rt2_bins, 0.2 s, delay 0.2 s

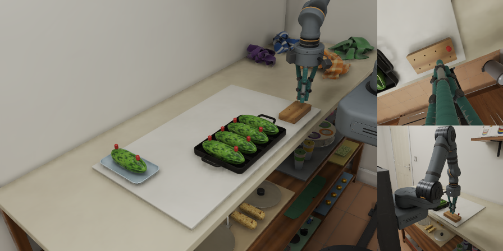R 363 -75 81, 1 0 -100, 37 -93 1, 11. Base. Camera -146 1034 671, 61 -61 -51, -73 -68 -6

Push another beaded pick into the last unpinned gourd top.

0 129 152 140 128 129 128 241 128 128 128
